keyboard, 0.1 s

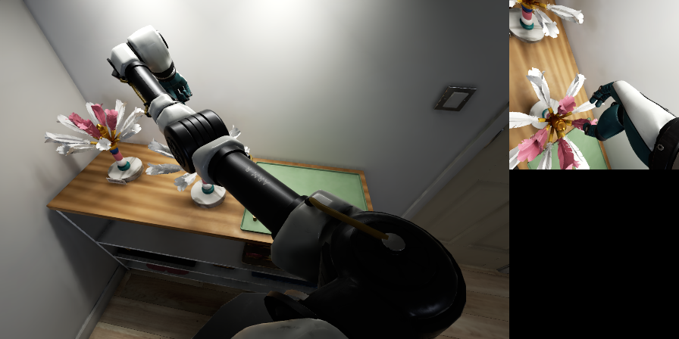R -237 377 624, 32 93 -17, -32 28 91, 43, tips 15 18 124, 24 76 126, 6 76 125, -10 40 66, -21 39 60. Base. Head -46 46. Camera 1552, 0 72 69, 100 0 0

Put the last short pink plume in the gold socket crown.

> d14 r14 w6
